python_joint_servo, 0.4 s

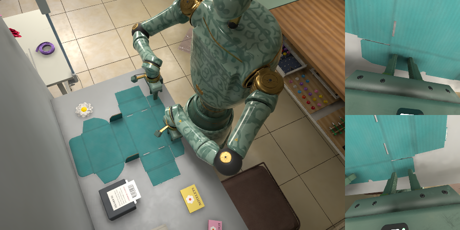R joints 50 32 -61 127 104 -132 132, 355 -99 51, 2 12 -99, -10 -99 -12, 30. L joints 89 33 -108 118 96 -88 109, 381 118 15, 1 0 -100, -10 -99 -1, 30. Torso joints 290. Base. Camera 688 478 1117, -30 -36 -88, -85 51 8
right.servo_j([0.881, 0.564, -1.066, 2.223, 1.818, -2.295, 2.300])
right.gripper.move(0.030)
left.servo_j([1.558, 0.584, -1.887, 2.067, 1.675, -1.536, 1.906])
left.gripper.move(0.030)
torso.move(0.290)
base.move(0.000, 0.000, 0.000)

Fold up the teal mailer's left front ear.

right.servo_j([0.979, 0.430, -1.106, 2.167, 1.879, -2.321, 2.411])
left.servo_j([1.545, 0.579, -1.894, 2.056, 1.661, -1.532, 1.905])
left.gripper.move(0.031)
torso.move(0.289)
